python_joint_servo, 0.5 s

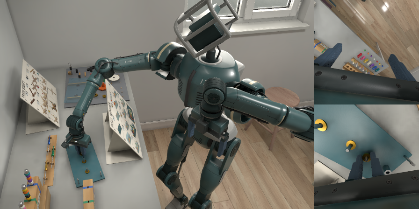R joints 81 43 -116 66 -83 58 -8, 528 -346 817, 0 0 -100, 51 -86 0, 19. L joints 139 57 -106 110 -57 106 -124, 358 260 1247, 0 0 -100, -4 100 0, 110. Torso joints 452. Base. Camera 926 625 1932, -54 -56 -63, -73 68 2
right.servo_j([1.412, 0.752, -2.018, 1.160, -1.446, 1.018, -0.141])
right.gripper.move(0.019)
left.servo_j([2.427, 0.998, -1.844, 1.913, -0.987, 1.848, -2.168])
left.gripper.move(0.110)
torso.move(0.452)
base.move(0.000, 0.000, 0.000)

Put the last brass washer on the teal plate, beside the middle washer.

right.servo_j([1.383, 0.735, -2.016, 1.129, -1.444, 0.998, -0.153])
right.gripper.move(0.001)
